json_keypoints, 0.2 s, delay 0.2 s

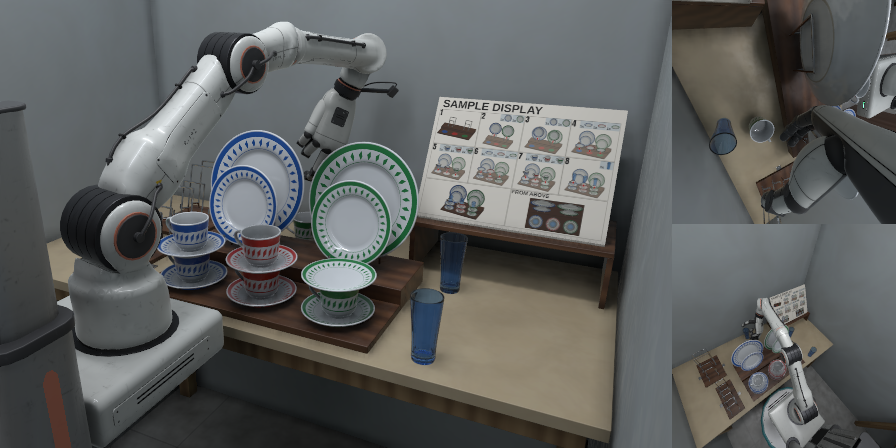R 760 -2 1002, 42 68 -60, -71 -17 -69, 99, tips 21 6 177, 34 127 178, 9 127 178, -14 57 93, -30 55 84. Base. Camera -562 -669 1367, 85 39 -35, 42 -91 1
{"arm": {"points": [708.8, -83.2, 1074.4, 801.8, 8.2, 1043.3, 717.6, -12.0, 961.2], "thumb": [21.2, 6.1, 176.6], "index": [33.9, 126.8, 178.0], "middle": [9.3, 126.8, 177.9], "ring": [-13.8, 57.4, 93.4], "little": [-30.4, 55.5, 84.3]}, "base": [0.0, 0.0, 0.000]}

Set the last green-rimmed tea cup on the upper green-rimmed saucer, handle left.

{"arm": {"points": [715.9, -58.2, 1049.8, 820.0, 7.6, 996.7, 719.0, 5.9, 932.0], "thumb": [21.1, 6.3, 176.6], "index": [33.2, 127.3, 178.0], "middle": [9.3, 127.0, 177.9], "ring": [-13.8, 57.4, 92.7], "little": [-30.1, 55.6, 84.2]}, "base": [0.1, 0.0, 0.000]}
